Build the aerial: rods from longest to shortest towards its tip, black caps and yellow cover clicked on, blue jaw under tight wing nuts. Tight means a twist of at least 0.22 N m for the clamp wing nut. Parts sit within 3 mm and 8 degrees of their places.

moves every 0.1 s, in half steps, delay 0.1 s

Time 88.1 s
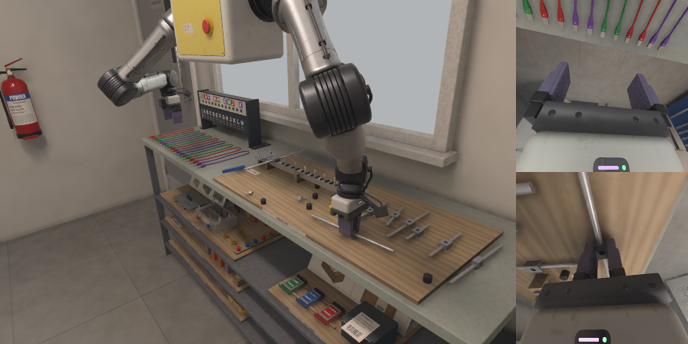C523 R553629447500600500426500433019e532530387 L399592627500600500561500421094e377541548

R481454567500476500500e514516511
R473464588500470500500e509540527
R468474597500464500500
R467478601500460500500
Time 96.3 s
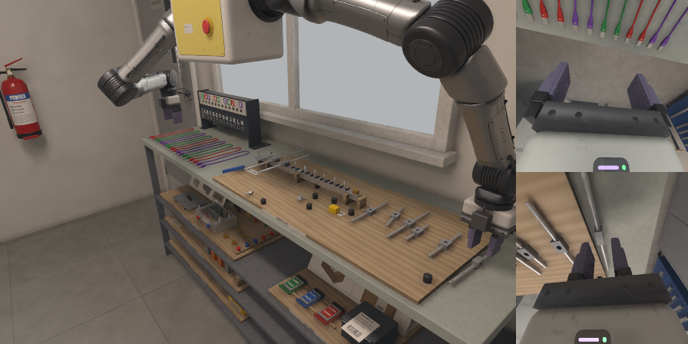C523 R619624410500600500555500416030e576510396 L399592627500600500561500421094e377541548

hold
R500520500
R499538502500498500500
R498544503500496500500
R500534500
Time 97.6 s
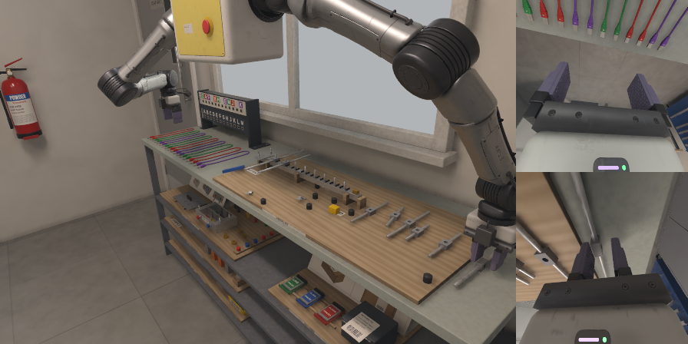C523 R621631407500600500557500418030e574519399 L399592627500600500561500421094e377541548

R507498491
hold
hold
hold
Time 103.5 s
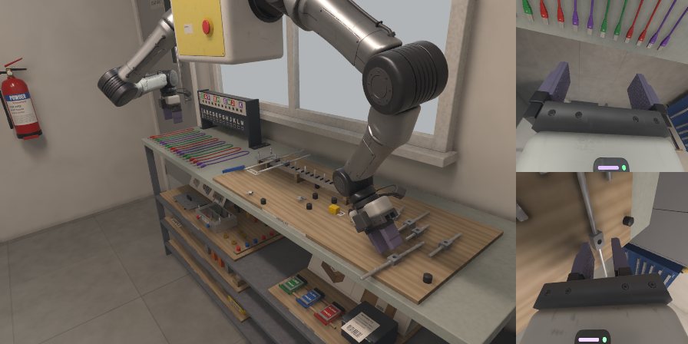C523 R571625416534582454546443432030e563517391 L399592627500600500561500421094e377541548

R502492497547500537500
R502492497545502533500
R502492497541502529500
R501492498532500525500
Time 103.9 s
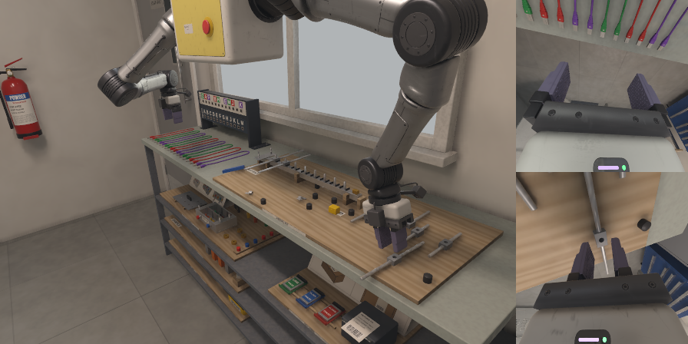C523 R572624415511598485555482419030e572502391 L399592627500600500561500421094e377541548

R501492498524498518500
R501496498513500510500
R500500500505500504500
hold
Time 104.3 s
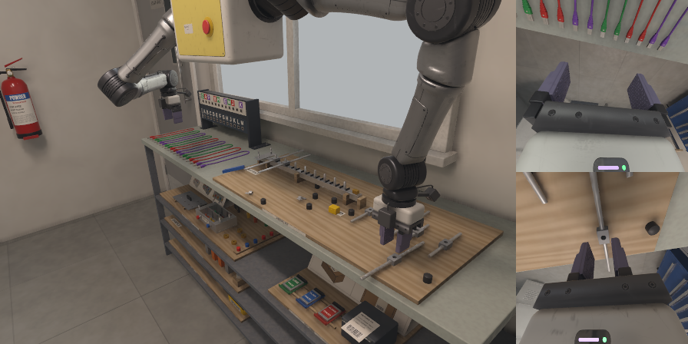C523 R572622415500600499557500418030e575498392 L399592627500600500561500421094e377541548

hold
R502512497500502500500
R502524494500504500500
R501532496500504500500
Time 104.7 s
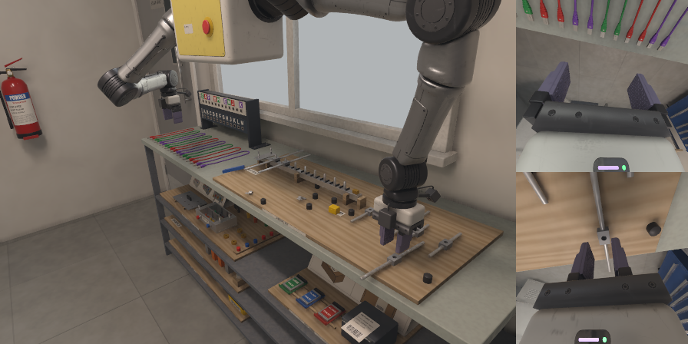C523 R572624415500600500556500417030e573500392 L399592627500600500561500421094e377541548

R501532498
R500528500
R500522500
R501512498
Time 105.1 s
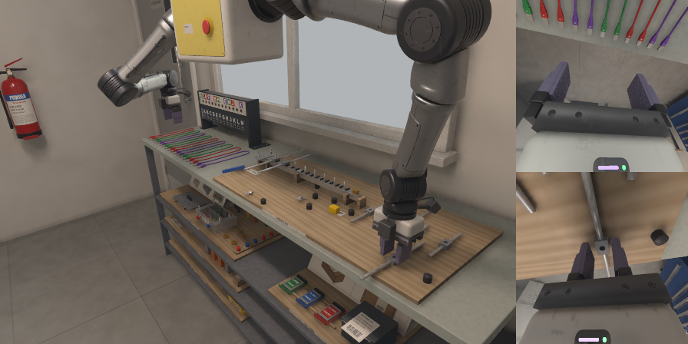C523 R572631414500600500555500416030e571506391 L399592627500600500561500421094e377541548

R500504500
hold
R500500500500500500470
hold
hold
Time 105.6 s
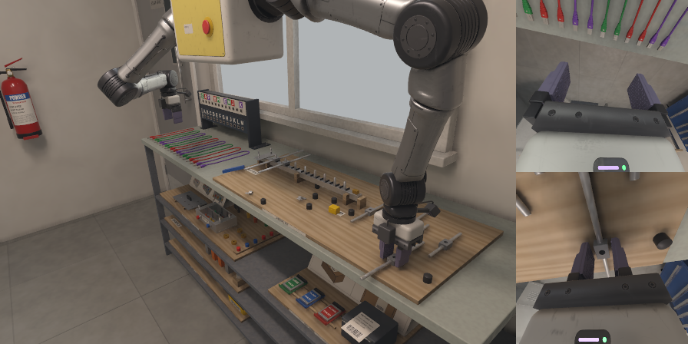C523 R572632414500600500555500416030e570507392 L399592627500600500561500421094e377541548

hold
hold
hold
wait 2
R498480509
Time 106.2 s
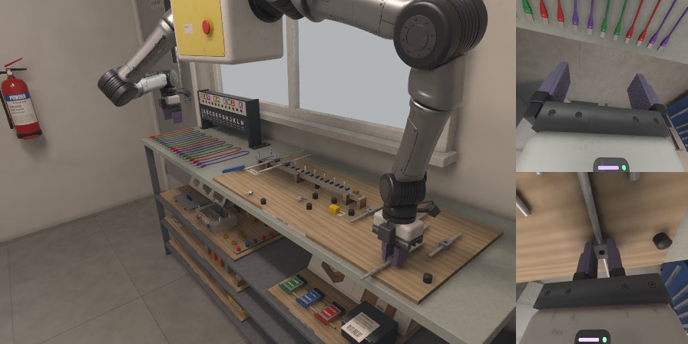C523 R572632414500600500555500416019e570507392 L399592627500600500561500421094e377541548

R494458518
R487450540
R477456563
R469466585
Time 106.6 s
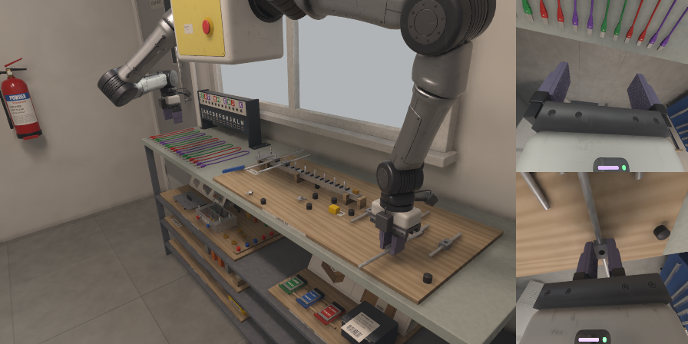C523 R570623421500600500555500416019e573501392 L399592627500600500561500421094e377541548

R465476597500498500500
R463482600
R463484600
R464486599
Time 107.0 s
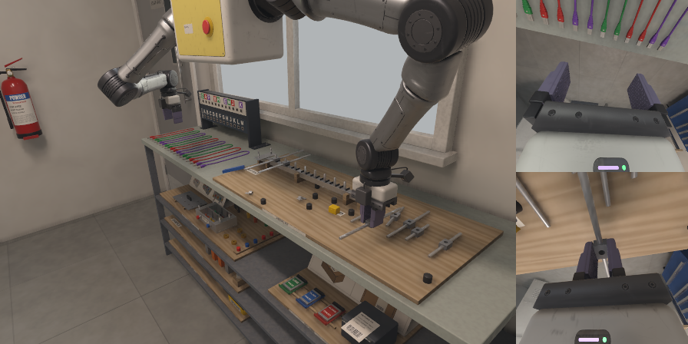C523 R563618441500600499556500417019e570509392 L399592627500600500561500421094e377541548

R466486600500498500500
R464486601e477578523
R464486601
R464486601
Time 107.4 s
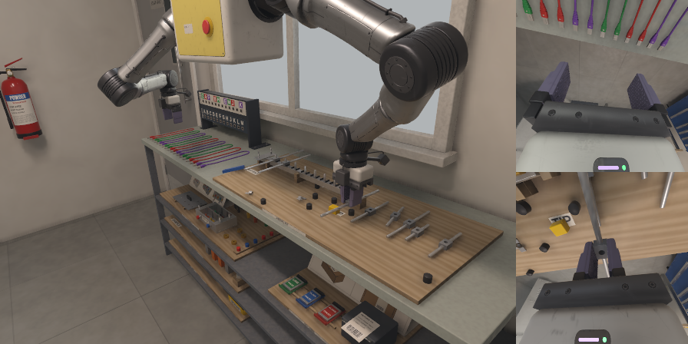C523 R555615463500600499556500417019e565526397 L399592627500600500561500421094e377541548

R463486600502498501500
R464486599
R464486599
R463486600
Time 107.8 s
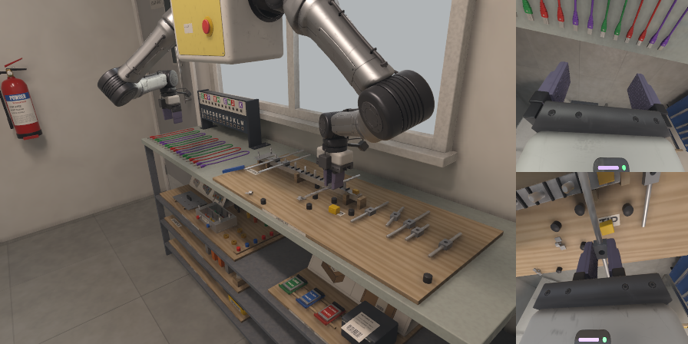C523 R548612484500600500557500418019e558545408 L399592627500600500561500421094e377541548

R464486601500498500500
R466486600
R466484600
R464484599e479558602
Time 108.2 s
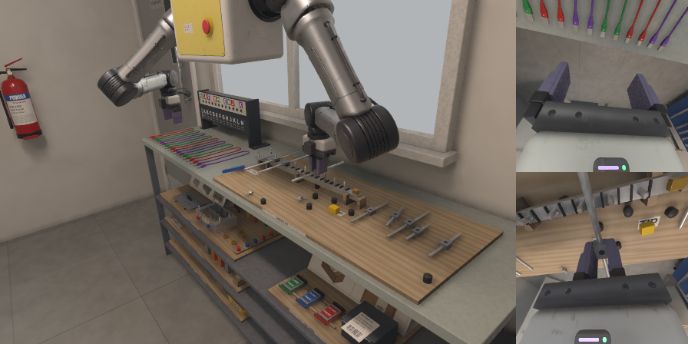C523 R540609506500600500558500418019e551562428 L399592627500600500561500421094e377541548

R464486599500498500500
R466490600
R464494599
R467504588
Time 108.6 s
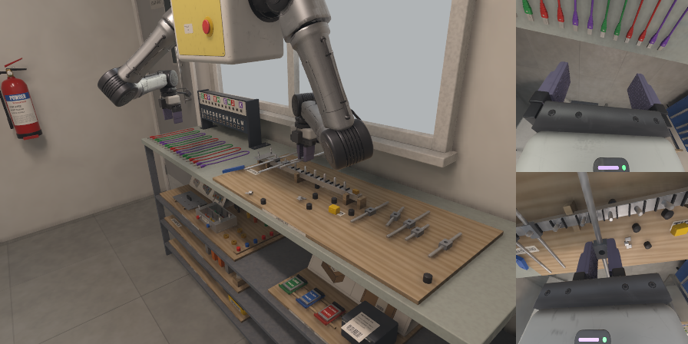C523 R532606528499600500559500419019e546571451 L399592627500600500561500421094e377541548

R474518573
R483532548500498500500
R492536524
R497524508
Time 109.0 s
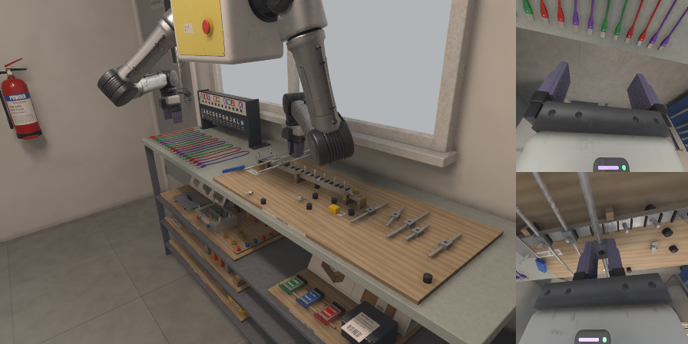C523 R527611542500600499559500419019e542574462 L399592627500600500561500421094e377541548

hold
hold
R500500500
hold
R498504499
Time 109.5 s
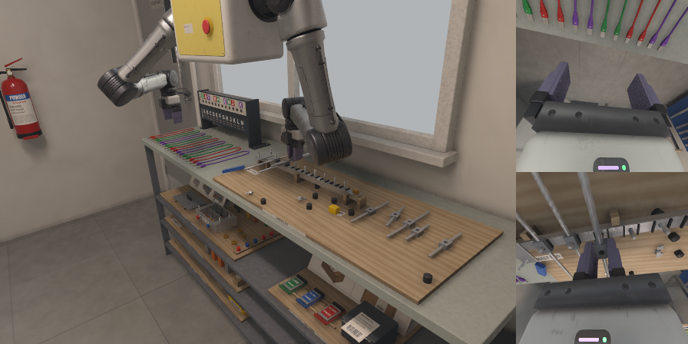C523 R527613542500600500559500419019e542574462 L399592627500600500561500421094e377541548

R498510499
R500514500
R500516500501500498500
R500518500
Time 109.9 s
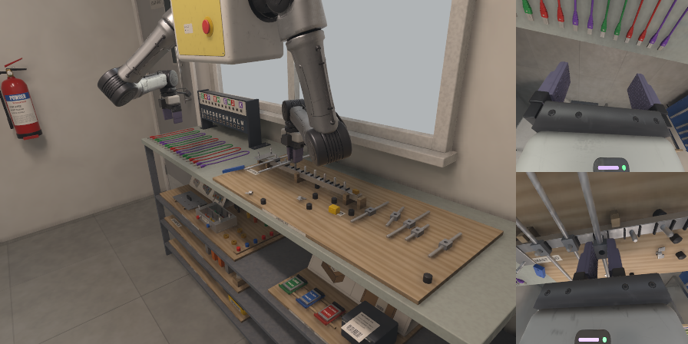C523 R527616542500600500559500419019e541574462 L399592627500600500561500421094e377541548

R500522500
R500522500
R500520500
R500516500e506498502
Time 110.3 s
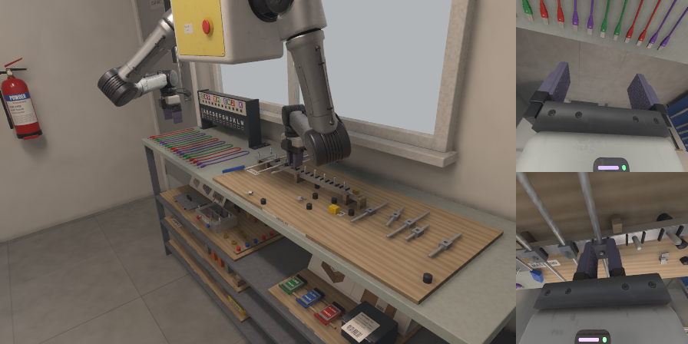C523 R527620542500600500559500419019e541574461 L399592627500600500561500421094e377541548

R500510500500500500510
R500504500500500500507
hold
hold
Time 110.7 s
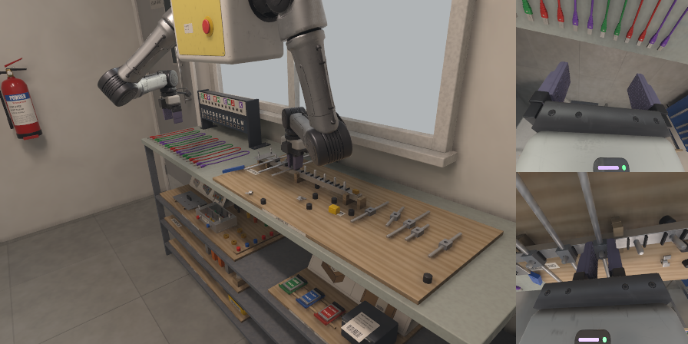C523 R527622542500600500559500419020e542574462 L399592627500600500561500421094e377541548

hold
hold
hold
hold
R502478497500496497500
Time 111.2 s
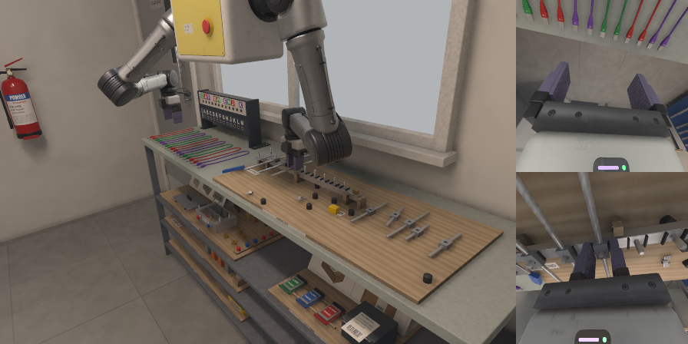C523 R527622542500600500559500419026e542574462 L399592627500600500561500421094e377541548

R505458491499490492540
R509452479496478479540
R509458469494464465540
R513470464493456457540
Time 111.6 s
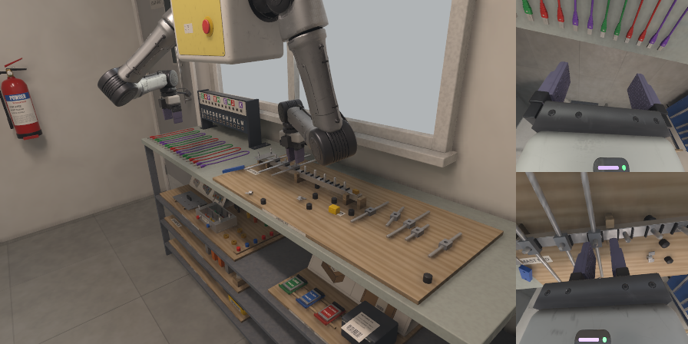C523 R528612538515599499571488430032e546573461 L399592627500600500561500421094e377541548

R515482461493452454540
R514490463491448453540
R513496464492448451540e544484499
R511500466492450451535e543484500
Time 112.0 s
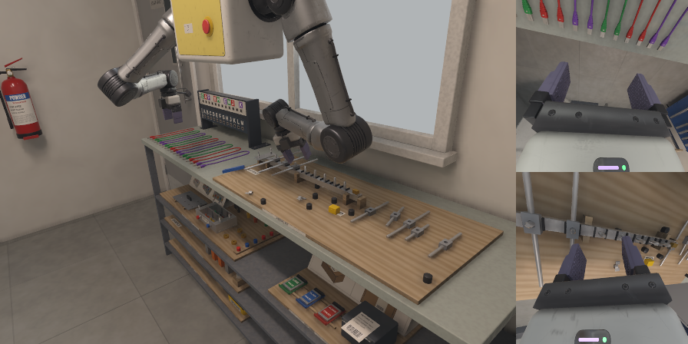C523 R531610530548587506582457461068e555570459 L399592627500600500561500421094e377541548

R513500467492450451500e535486497
R513502467491450453500e516492477
R512504469493448454500e497496452
R509504469493448454500e489494439
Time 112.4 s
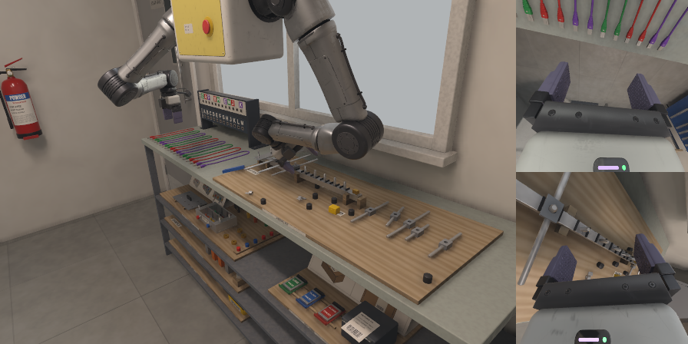C523 R534610523570566525570428494094e559568454 L399592627500600500561500421094e377541548

R509504469494450452500e491490440
R511506473494456455500e506488456
R512510479494460462500
R516514489496470472500
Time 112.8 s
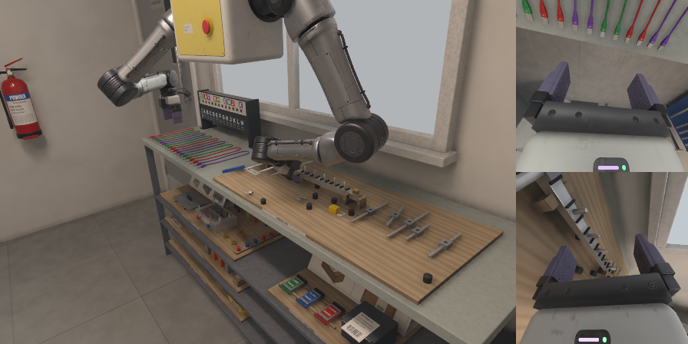C523 R536612517576544548541410518094e560565445 L399592627500600500561500421094e377541548

R516518495498480480500
R511512499499490489500
R503504500500496497500
hold
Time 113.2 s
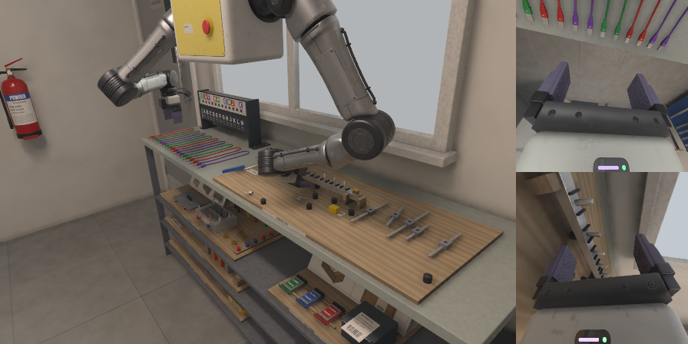C523 R538614516575537555530407522094e562564445 L399592627500600500561500421094e377541548

hold
R511510509
R521518516
R527522521
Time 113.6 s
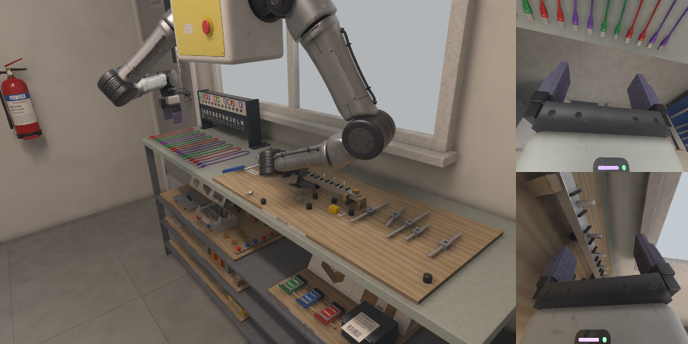C523 R540616518575538555530407522094e563564446 L399592627500600500561500421094e377541548

R525522520
R522516517
R517508513
R515502509
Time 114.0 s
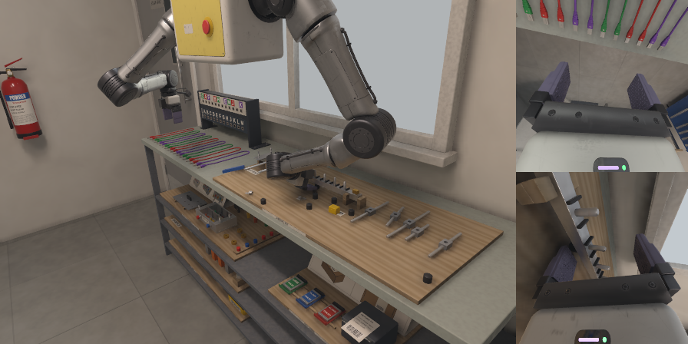C523 R545619522575537555530407522094e564564448 L399592627500600500561500421094e377541548

R514500511e510496510
R514500511e511496511
R514500511
R508500506
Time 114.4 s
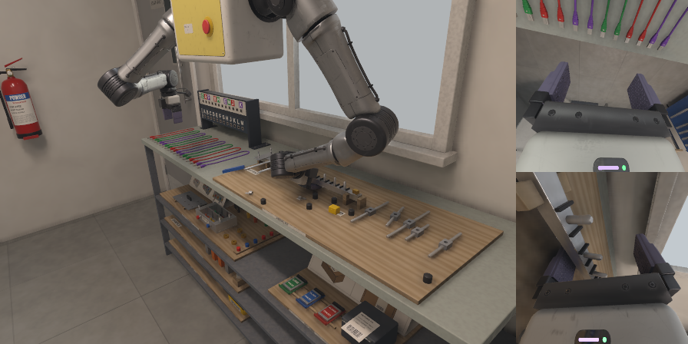C523 R548620524575538555530407522094e566563450 L399592627500600500561500421094e377541548

hold
hold
R483496487
R464490472
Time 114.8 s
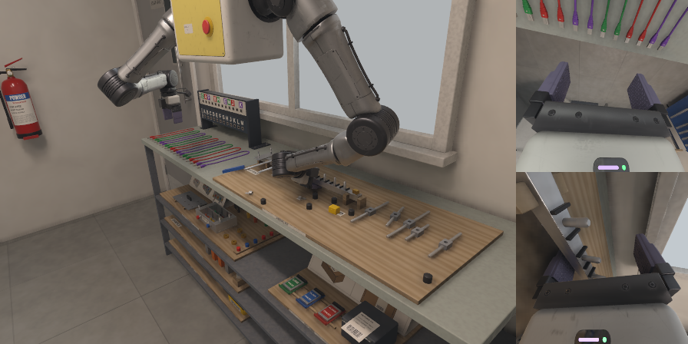C523 R547619523575537555530407522094e565563449 L399592627500600500561500421094e377541548

R450472464
R456454466500504503460
R483454482501522518460e494498485
R512466501502540537460e495502496
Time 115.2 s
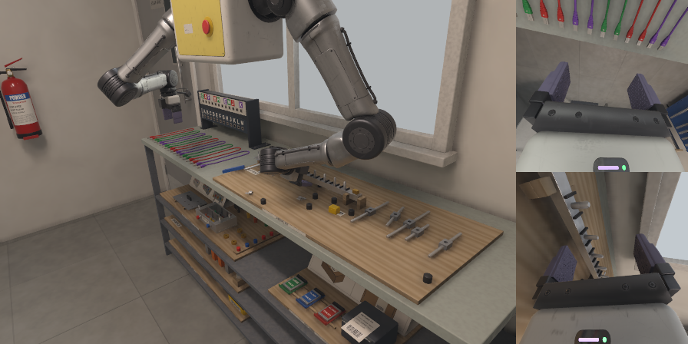C523 R539611517576542550537409520094e563563444 L399592627500600500561500421094e377541548

R525482514503552548500e490506500
R523494513502556550460e483508502
R520498510502556550460e482508504
R518498509504556551460e482508504
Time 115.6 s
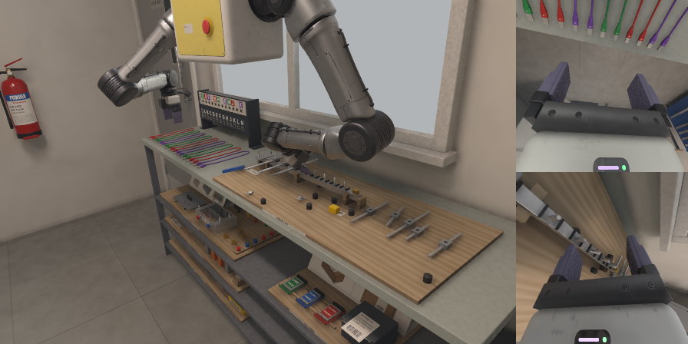C523 R544609519570569521571429496062e560565444 L399592627500600500561500421094e377541548

R518498509504556551465e484510505
R514500511501556551500e481510505
R513502513501556551500e479510507
R512504514504556551500
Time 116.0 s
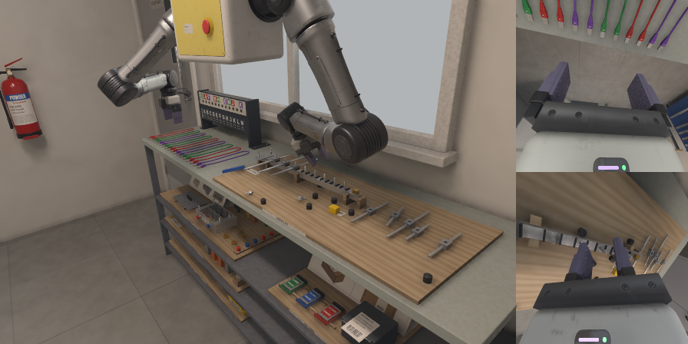C523 R547609522542591498583460461027e556567446 L399592627500600500561500421094e377541548

R515510514504556551500
R513516515501554551500
R511526516502550547500
R509538515502544540500
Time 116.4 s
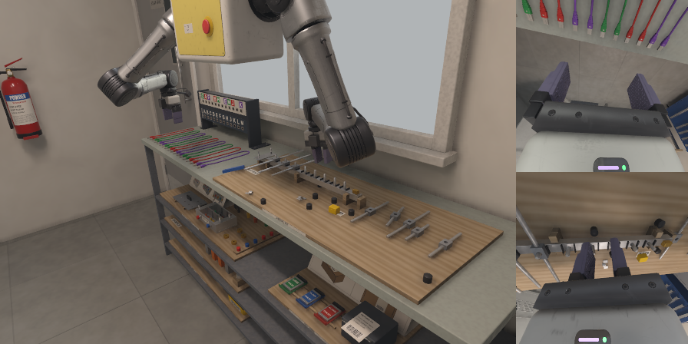C523 R550612525504599490570491429027e550569448 L399592627500600500561500421094e377541548

R507546508502530527500
R503546502502516514500
R500528500
hold
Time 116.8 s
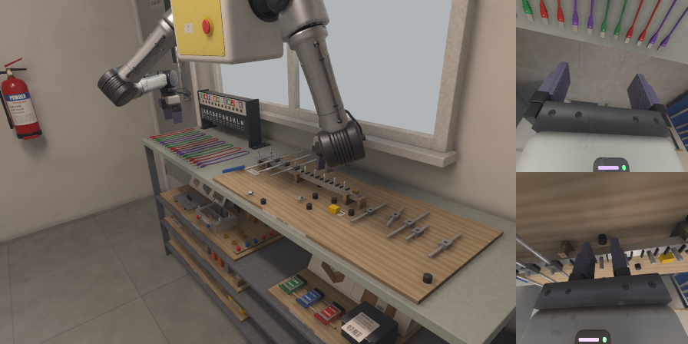C523 R551621526489599492559500419027e547571449 L399592627500600500561500421094e377541548

R500500500
hold
R500502500499500502500
R499514502493500509500
R499526502488500516500
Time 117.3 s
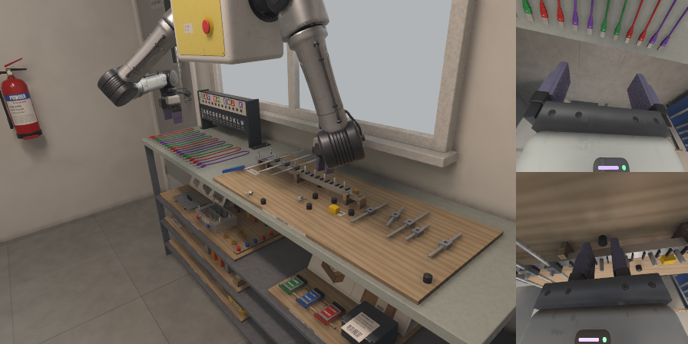C523 R551622526487599491559500419027e547571450 L399592627500600500561500421094e377541548

R497534500490500513500
R494536498494500508500
R492534494
R494528495
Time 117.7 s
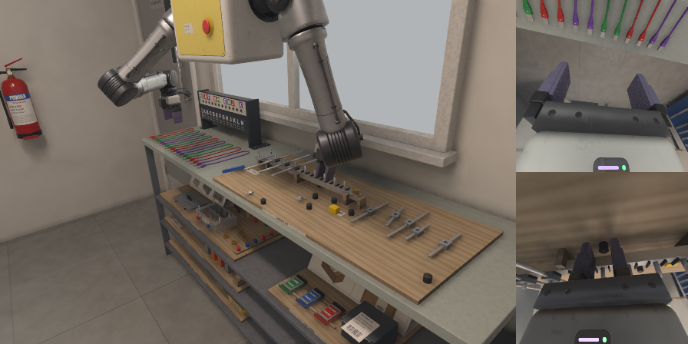C523 R550629526479597485559500419027e546572453 L399592627500600500561500421094e377541548

R495516496
hold
hold
R502500501500500500472
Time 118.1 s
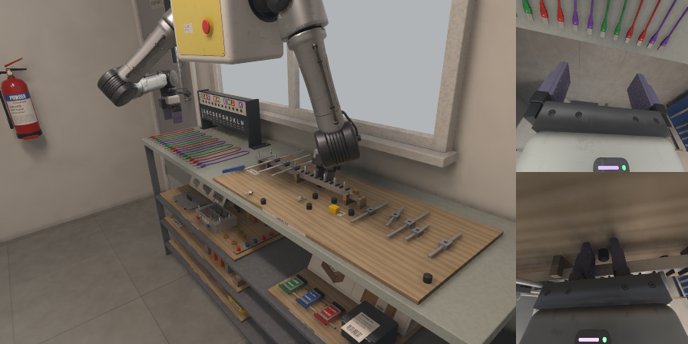C523 R549632525479597485559500419027e546572453 L399592627500600500561500421094e377541548

hold
hold
hold
hold
hold
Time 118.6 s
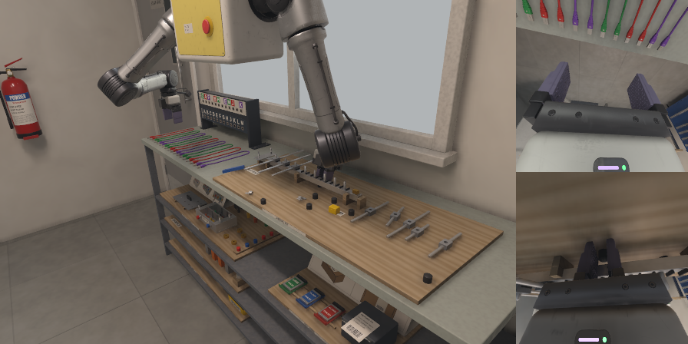C523 R549632525479597485559500419017e546572453 L399592627500600500561500421094e377541548

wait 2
R510498497
R517494498
R514476498
R502456501
